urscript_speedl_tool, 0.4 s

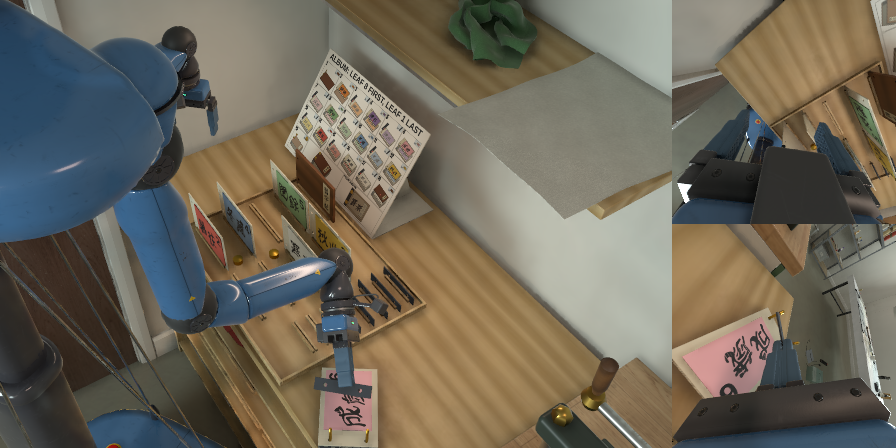R 31 1239 787, 11 52 -85, -28 -80 -53, 1. L -330 1110 1406, 0 100 0, 98 0 -21, 94. Base. Camera 2136, 1 72 70, 100 -1 0

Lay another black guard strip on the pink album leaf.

speedl(in_tool([0.018, 0.033, 0.102, -0.64, 0.33, -0.67]), a=5) # right
rq_move(255) # right
speedl(in_tool([0.000, 0.000, 0.000, 0.00, 0.00, 0.00]), a=5) # left
rq_move(0) # left
set_base([0.000, 0.000, 0.000])
